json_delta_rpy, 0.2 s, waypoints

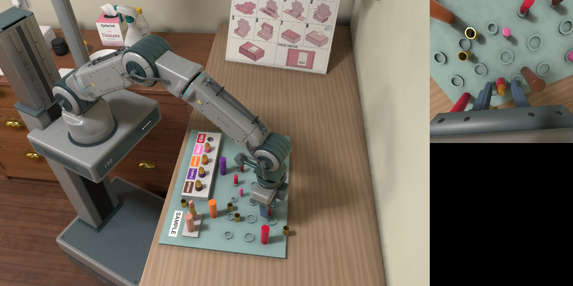R 700 0 37, 0 0 -100, 0 100 0, 36. Camera 927 -548 912, -39 57 -72, 86 51 -6

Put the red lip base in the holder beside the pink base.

{"arm": {"position": {"x": 0.0, "y": 0.0, "z": -0.2}, "grip": 0.15}}
